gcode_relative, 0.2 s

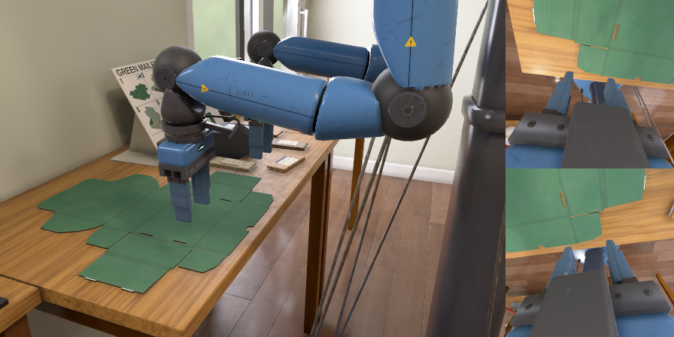R 330 -121 118, 1 8 -100, -8 -99 -8, 50. L 356 185 117, -1 -8 -100, -8 -99 8, 50. Base. Camera 60 784 439, 28 -89 -36, -95 -30 0

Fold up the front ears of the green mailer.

G4 P0
